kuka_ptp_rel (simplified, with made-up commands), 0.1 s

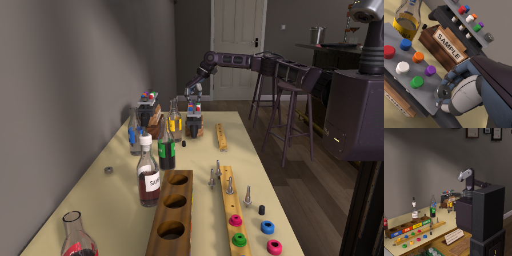R joints 112 70 -112 58 112 -64 -27, 522 -501 933, -7 2 -100, 98 18 -7, 20, tips 12 22 104, 20 55 105, 5 54 105, -9 36 47, -18 35 43. Torso joints 549. Base. Camera 493 702 1245, 3 -94 -35, -100 -3 -1

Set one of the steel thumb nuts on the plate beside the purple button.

GRIP(19.0)
SET_thumb({thumb_x -0.5, thumb_y -6.1, thumb_z 1.5})
SET_index({index_x 0.5, index_y 4.6, index_z 1.0})
SET_middle({middle_x 0.0, middle_y 3.1, middle_z 1.0})
